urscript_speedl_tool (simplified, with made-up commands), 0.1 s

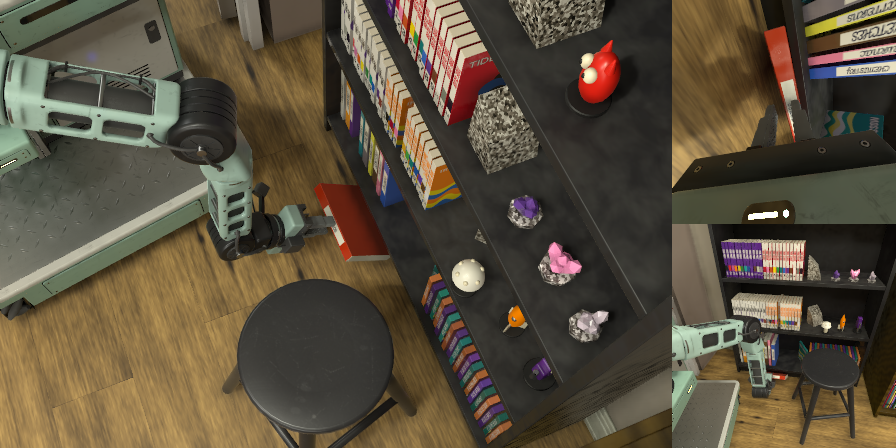R -16 1522 646, 77 55 32, 51 -84 20, 21. Camera 1610, 0 92 39, 100 0 0

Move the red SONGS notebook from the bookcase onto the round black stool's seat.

speedl(in_tool([-0.007, 0.001, 0.002, -0.29, -0.03, -0.08]), a=5)
rq_move(206)
